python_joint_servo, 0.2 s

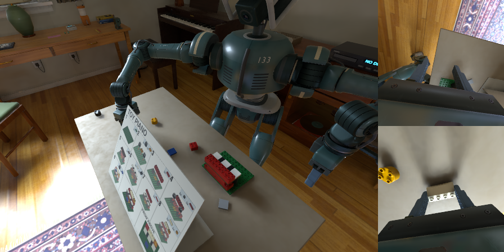R joints 72 83 -83 106 -96 80 -70, 384 -436 26, 1 0 -100, 100 7 1, 62. L joints 105 72 -95 118 99 -96 -67, 380 316 161, 0 0 -100, 91 -41 0, 60. Torso joints 250. Base. Camera 820 175 633, -63 -40 -66, -51 86 -4
right.servo_j([1.248, 1.451, -1.448, 1.854, -1.669, 1.388, -1.225])
right.gripper.move(0.062)
left.servo_j([1.834, 1.259, -1.653, 2.065, 1.719, -1.684, -1.177])
left.gripper.move(0.060)
torso.move(0.250)
base.move(0.000, 0.000, 0.000)

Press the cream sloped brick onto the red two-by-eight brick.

right.servo_j([1.271, 1.422, -1.422, 1.913, -1.668, 1.443, -1.209])
right.gripper.move(0.050)
